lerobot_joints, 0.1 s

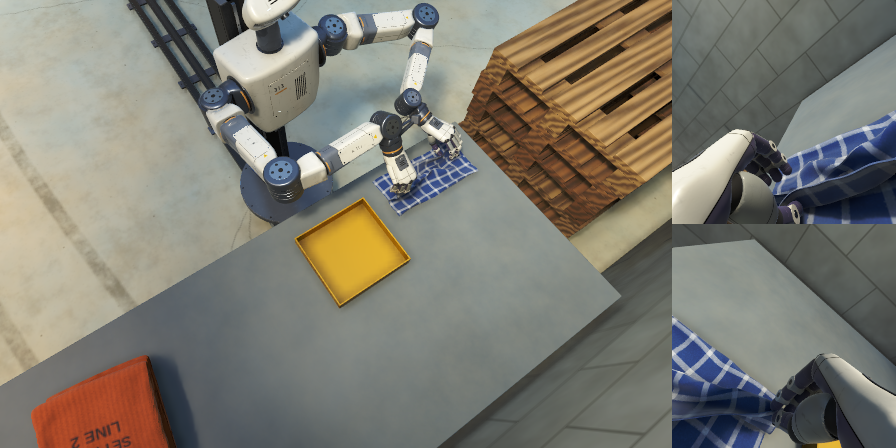R joints 97 8 -88 90 61 -93 89, 571 64 892, -1 0 -100, 99 -14 -1, 0, tips 14 41 125, 22 53 126, 3 52 125, -12 47 122, -27 49 110. L joints 72 69 -87 126 7 -66 89, 578 294 831, 52 8 -85, -84 -13 -52, 31, tips 15 -24 124, 21 -70 125, 4 -70 125, -12 -71 122, -27 -72 109. Torso joints 529. Base. Camera 881 -526 2006, -28 29 -91, 68 73 2
{"right_j1.pos": 97.1, "right_j2.pos": 7.5, "right_j3.pos": -88.4, "right_j4.pos": 89.9, "right_j5.pos": 60.6, "right_j6.pos": -92.7, "right_j7.pos": 89.2, "right_grip.pos": 0, "right_thumb_x.pos": 13.9, "right_thumb_y.pos": 41.1, "right_thumb_z.pos": 124.6, "right_index_x.pos": 22.0, "right_index_y.pos": 53.1, "right_index_z.pos": 126.3, "right_middle_x.pos": 3.4, "right_middle_y.pos": 51.8, "right_middle_z.pos": 125.2, "right_ring_x.pos": -12.2, "right_ring_y.pos": 47.4, "right_ring_z.pos": 121.9, "right_little_x.pos": -27.5, "right_little_y.pos": 49.5, "right_little_z.pos": 109.6, "left_j1.pos": 71.5, "left_j2.pos": 69.4, "left_j3.pos": -86.6, "left_j4.pos": 126.5, "left_j5.pos": 6.7, "left_j6.pos": -65.7, "left_j7.pos": 88.5, "left_grip.pos": 32, "left_thumb_x.pos": 15.1, "left_thumb_y.pos": -24.1, "left_thumb_z.pos": 124.1, "left_index_x.pos": 20.8, "left_index_y.pos": -69.7, "left_index_z.pos": 125.1, "left_middle_x.pos": 3.7, "left_middle_y.pos": -69.6, "left_middle_z.pos": 125.0, "left_ring_x.pos": -12.1, "left_ring_y.pos": -70.8, "left_ring_z.pos": 121.8, "left_little_x.pos": -27.0, "left_little_y.pos": -72.2, "left_little_z.pos": 109.4, "t1.pos": 529.5, "forward.pos": 0.0, "left.pos": 0.0, "turn_left.pos": 0.0}

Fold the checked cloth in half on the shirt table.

{"right_j1.pos": 97.1, "right_j2.pos": 7.5, "right_j3.pos": -88.4, "right_j4.pos": 89.9, "right_j5.pos": 60.6, "right_j6.pos": -92.7, "right_j7.pos": 89.2, "right_grip.pos": 0, "right_thumb_x.pos": 16.5, "right_thumb_y.pos": 60.0, "right_thumb_z.pos": 117.2, "right_index_x.pos": 20.1, "right_index_y.pos": 40.2, "right_index_z.pos": 121.1, "right_middle_x.pos": 4.1, "right_middle_y.pos": 46.8, "right_middle_z.pos": 122.8, "right_ring_x.pos": -12.2, "right_ring_y.pos": 47.6, "right_ring_z.pos": 121.8, "right_little_x.pos": -27.5, "right_little_y.pos": 49.4, "right_little_z.pos": 109.6, "left_j1.pos": 71.7, "left_j2.pos": 71.4, "left_j3.pos": -86.4, "left_j4.pos": 125.7, "left_j5.pos": 7.7, "left_j6.pos": -61.7, "left_j7.pos": 87.3, "left_grip.pos": 32, "left_thumb_x.pos": 14.6, "left_thumb_y.pos": -23.3, "left_thumb_z.pos": 123.8, "left_index_x.pos": 20.8, "left_index_y.pos": -69.6, "left_index_z.pos": 125.0, "left_middle_x.pos": 3.7, "left_middle_y.pos": -69.2, "left_middle_z.pos": 124.5, "left_ring_x.pos": -12.1, "left_ring_y.pos": -70.7, "left_ring_z.pos": 121.8, "left_little_x.pos": -27.1, "left_little_y.pos": -72.0, "left_little_z.pos": 109.4, "t1.pos": 529.5, "forward.pos": 0.0, "left.pos": 0.0, "turn_left.pos": 0.0}
